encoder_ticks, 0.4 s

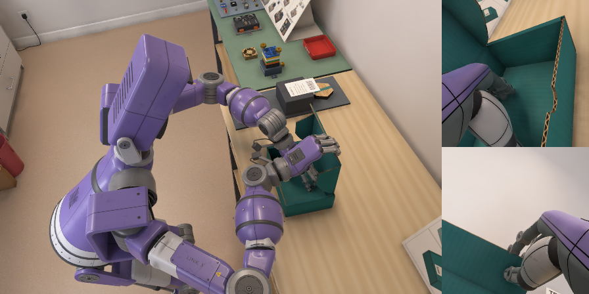R joints 116 46 -88 125 -16 -69 99, 611 -63 1116, 88 21 -43, 44 0 90, 1, tips 17 38 124, 25 55 125, 4 52 124, -12 51 122. L joints 101 35 -74 100 67 -59 12, 552 12 875, 2 -2 -100, -62 78 -3, 96, tips 14 12 123, 21 -104 125, 4 -105 125, -13 -107 122. Torso joints 363. Base. Camera 295 -638 1898, 3 64 -77, 98 -16 -10
3365,2568,1045,3467,1865,1259,3176,1,17,38,124,25,55,125,4,52,124,-12,51,122,3202,2442,1201,3185,2805,1379,2188,96,14,12,123,21,-104,125,4,-105,125,-13,-107,122,363,0,0,2048

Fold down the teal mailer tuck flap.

3243,2560,998,3437,1517,1227,3279,0,18,66,111,20,39,118,4,45,120,-11,45,119,3196,2437,1194,3170,2811,1376,2180,96,15,12,124,21,-105,124,4,-106,126,-13,-107,122,363,0,0,2048
